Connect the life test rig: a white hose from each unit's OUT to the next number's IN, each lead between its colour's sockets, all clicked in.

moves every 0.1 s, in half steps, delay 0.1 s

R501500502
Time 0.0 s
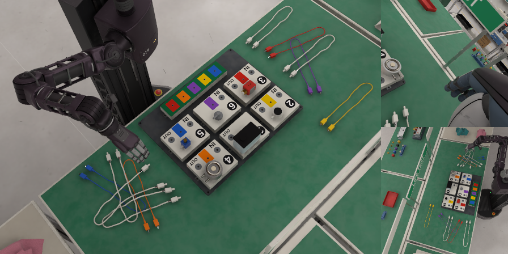C564 R439788378500600500586500448080t513490603i518589604m503590605r489590602l476588586e362761419

Rm500499500
Ri498500500m500484499r500491501l500498501
Ri496500500m500463488r500464495l502480506
Ri496500500m501452468r502446473l505455497
Ri497500500m502463463r502455456l506448474
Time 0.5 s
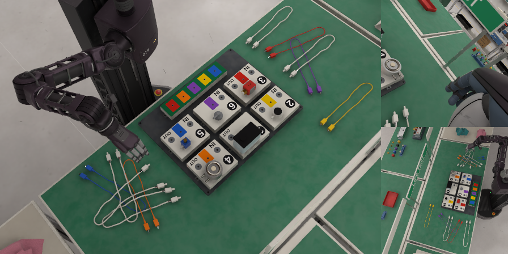C564 R439788378500600500586500448074t513490603i515589604m503563600r489567602l477577590e362761419

Rm502483472l504466460
Rr501496480l502488467
Rm500499494l500499487
Rm500500496r500500496l500500496
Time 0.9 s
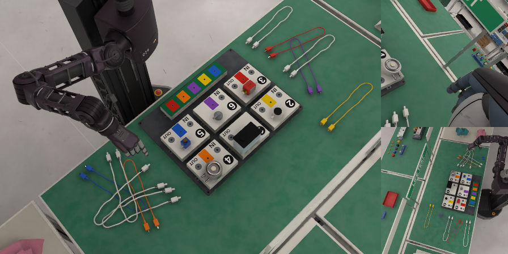C564 R439788378500600500586500448060t513489603i513589604m505537566r492533560l482532553e362761419

R509498503500496500500r500501496l500501498
R530498509495486496500
R562500516489468491500e520520469
R591498528484450484500e534532453
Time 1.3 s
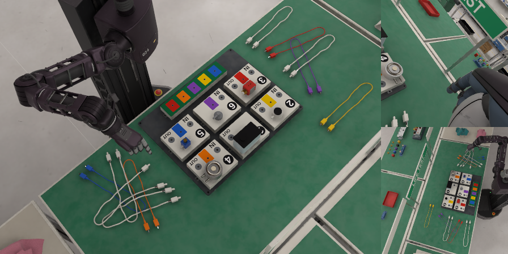C564 R446788380504600497591495459061t513489603i513589604m505537563r492534556l482533550e364763415

R609496540480438477500e544546444
R611492546478434467500e544562444
R595486544478440460500e539576450
R571478537478452457500e529580461
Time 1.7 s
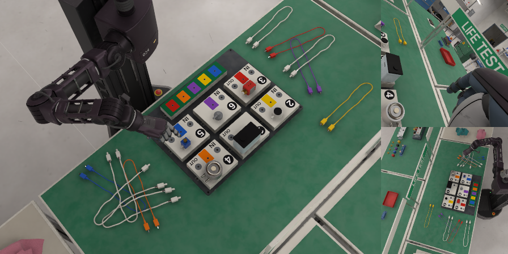C564 R466786387524596489597475499061t513489603i513589604m505537563r492534555l482533550e371770407

R548478525480464460500e520576472
R529482514487478470500e515558483
R514490507493490483500
hold
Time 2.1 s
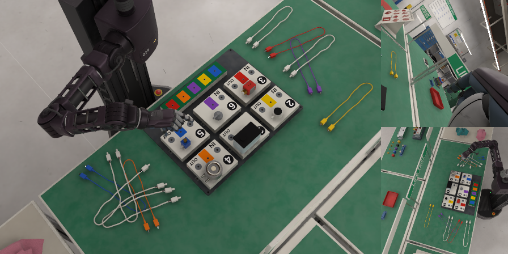C564 R475782391551585487585453525061t513489603i513589604m505537563r492534555l482533550e376785401

hold
hold
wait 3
R502498503
hold
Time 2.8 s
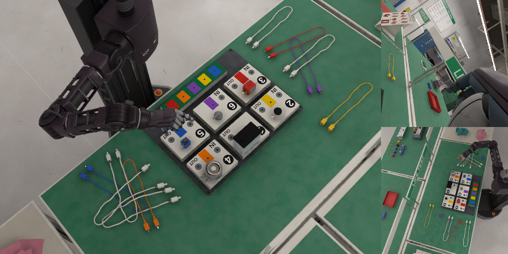C564 R475782392551585487584453525061t513489603i513589604m505537563r492534555l482533550e376785401

R502500503
hold
hold
B497500502
B486499508
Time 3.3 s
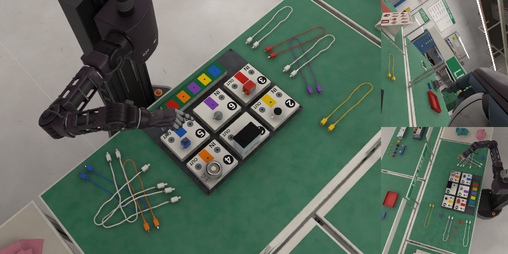C564 R476782392551585487585453525061t513489603i513589604m505537563r492534555l482533550e376785401

B472498516
B462498522
B464498521
B476499514
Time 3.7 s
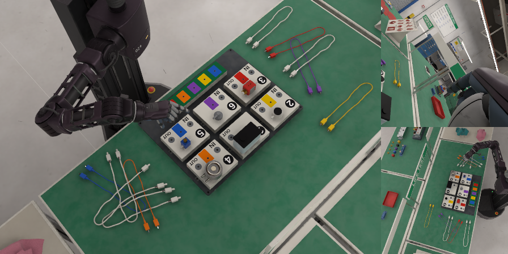C564 R469781402552584489583452530061t513489603i513589604m505537563r492534555l482533550e370785405

hold
hold
hold
hold
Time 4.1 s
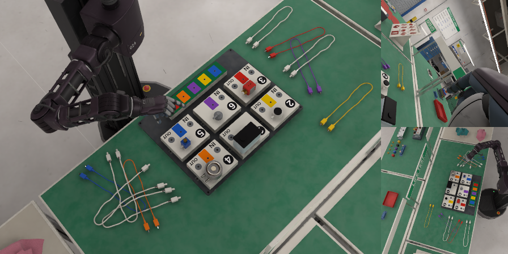C564 R470783403552585490583453531061t513489603i513589604m505537563r492534555l482533550e369785405

hold
hold
hold
hold
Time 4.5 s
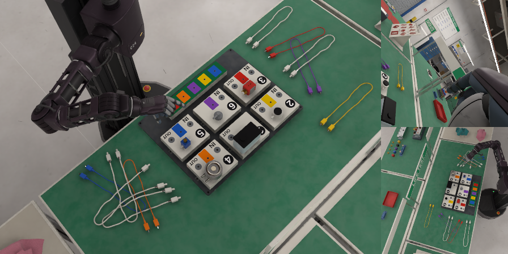C564 R469782403552585490583453531061t513489603i513589604m505537563r492534555l482533550e369785405

R492510474489502505500t500510501i500490501
R480522446479506512500t500512501i500489501
R473540424473506513500t500513501i500485501
R469556415473506513500t500512500i500487500
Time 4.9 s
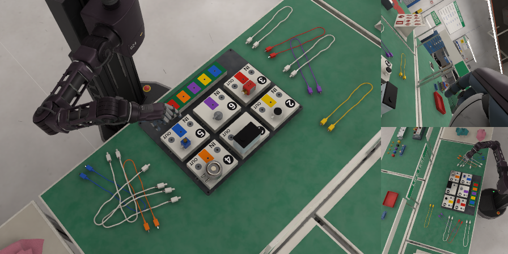C564 R466785395547586480586460533046t513499605i513579605m505537563r492534555l482533550e369787405

R467566409475504512500t500512500i500487500
R466572407477504513500t500513500i500488500
R467574409477504513500t500511500i500489500e503548505
R467576411476502511500t500509500i500495500e500540507
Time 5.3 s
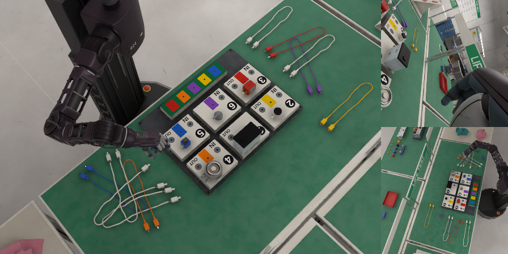C564 R459800375540584464589473536024t513513605i513563605m505537563r492534555l482533550e372803404

R466578414476502511500t500507500i500495500
R467582416476502511500t501509498i501488497m500500499r500500499l500500499
R471588418475502510500t500502500i500498500r500499500l500499500
R473590424475500510500t501515496i502485496m500500499r500500499l500500499
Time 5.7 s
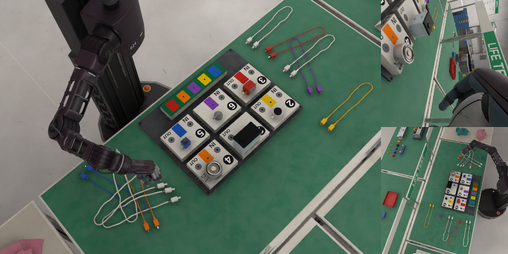C564 R451819353533579448591487539008t513523604i514552604m505537562r492534555l482533550e373813406

R475598435473500511500t499498500i499504501m500500501r500500501l501500500
R480604446475500510500t500497501i499505501m500500501
R489614469484500508500t499492502i498509502
R496616491
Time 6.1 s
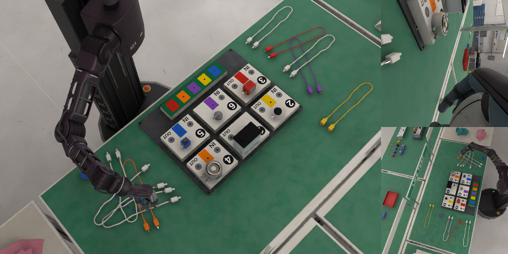C564 R447842341529572437591499541011t513523604i513556605m505537563r492534556l483533550e376822409

R499606503498500501500t500499500
R501584504
R502548503
hold
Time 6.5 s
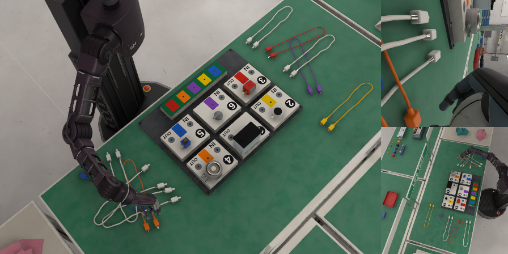C564 R447859341529572436591500541012t513522604i513557605m505537563r492534556l483533550e378830412

hold
hold
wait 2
R498496501
hold
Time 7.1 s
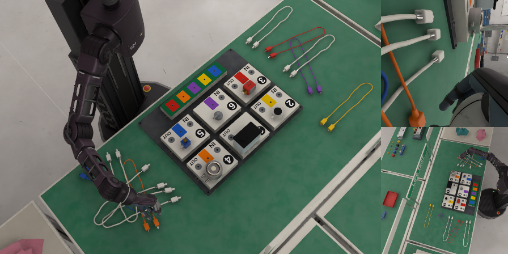C564 R447860341529572436591500541012t513522604i513557605m505537563r492534556l483533550e378831413

hold
hold
R502516496
R503534491
R506538494
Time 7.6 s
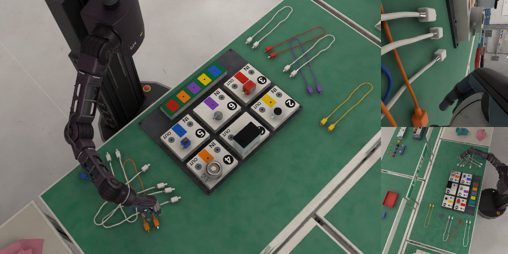C564 R447863340529572436591500541012t513522604i513557605m505537563r492534556l483533550e380832413

R502530499
R499516503497500499500
R499506503
hold
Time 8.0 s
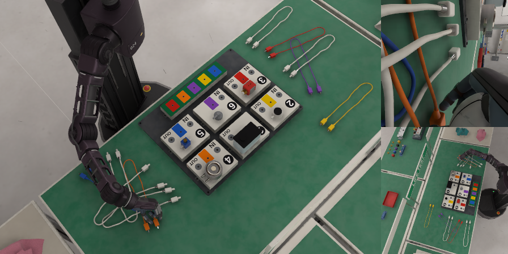C564 R447868339529571436591500541012t513522604i513557605m505537563r492534556l483533550e382834413

hold
Rt500505500i500495500
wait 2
Rt500504500i501495500
Rt500501500i500498500
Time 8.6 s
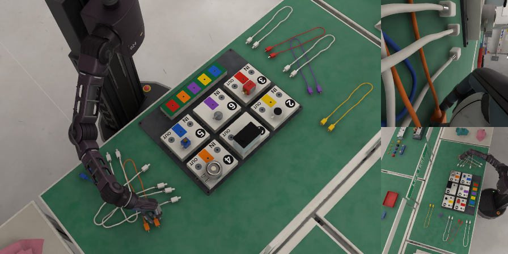C564 R447868339529571436591500541006t513526604i513553605m505537563r492534556l483533550e382834413

Rt500505498i501494498m500500499r500500499
Rt501510497i502490496m500500497r500500497l500500498
Rt501513496i502488496
Rm500500497
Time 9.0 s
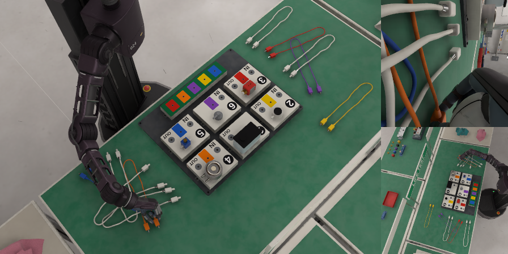C564 R447867339529571436591500541005t513526604i513551605m505537561r492534554l482533549e382834413

Rm500500497r500500498l500500498
Rr500500498
Rm500500497r500500498l500500498
hold
R501496502m500500497r500500498l500501498
R504476499
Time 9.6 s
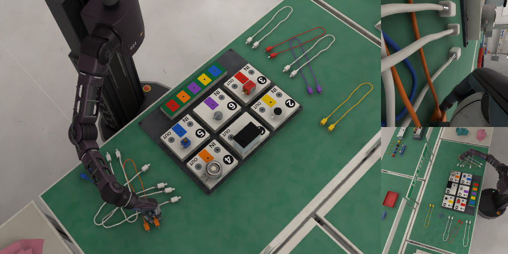C564 R447867339529571436591500541004t513527604i513551605m506537556r492533551l482533546e382834413

R508452494497500499500
R514428486493506497500m500500498r500501498l500501498e495468482
R522414478493512497500
R529402468493518497500
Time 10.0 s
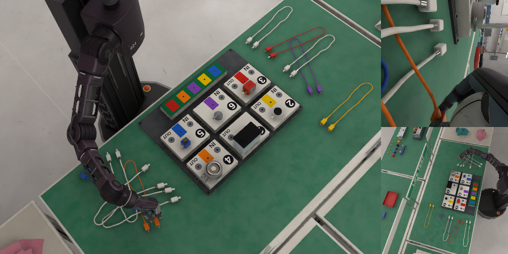C564 R450856337528569433592500538004t513527604i513551605m506537554r492534549l482535544e381828410

R538394460492524496500
R544394454494526494500t502512496m500501499r499501499
R545398453496526493500
R546400450496526493500
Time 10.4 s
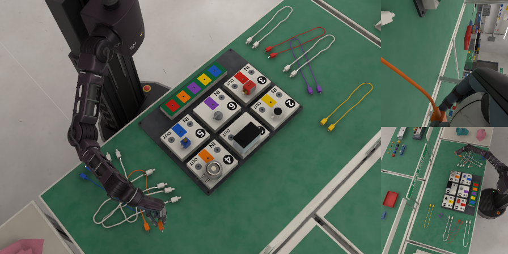C564 R458835327518565426598499522004t513527604i513551605m506538553r492535548l482535543e392819404

R547402449496526493500
R543418457497522495500
R537434465497518495500
R521462481
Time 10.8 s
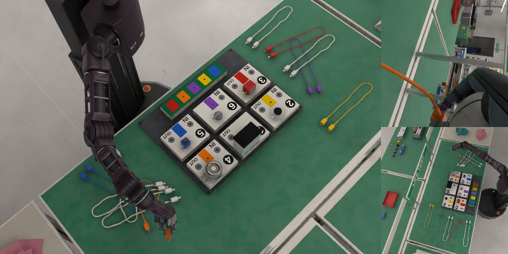C564 R466818318508564423600495506004t513527604i513551605m506538552r491535547l482535543e406810401

R508486497
hold
R499500503
hold
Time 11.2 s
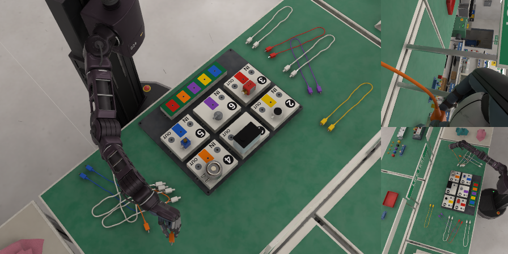C564 R468813315505563422600494502004t513527604i513551605m506538552r491535547l482535543e411806401

hold
hold
hold
R499498506
hold
